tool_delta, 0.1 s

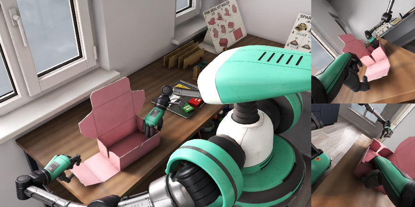R -8 972 1027, 1 98 -19, -67 -13 -73, 3, tips 15 39 123, 20 58 125, 5 57 123, -13 56 121, -27 57 109. L -317 922 793, 33 81 49, -45 59 -67, 19, tips 17 -23 106, 17 -70 108, 6 -44 74, -10 -41 66, -22 -39 59. Base. Camera 998, 0 60 80, 100 1 0

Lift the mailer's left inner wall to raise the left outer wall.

R500500501500500500497t499526488i500485494m500493497r500496498l500500500 L499503505497500500499t500500500i500500500m500500500r500500499l501500500 B500500500
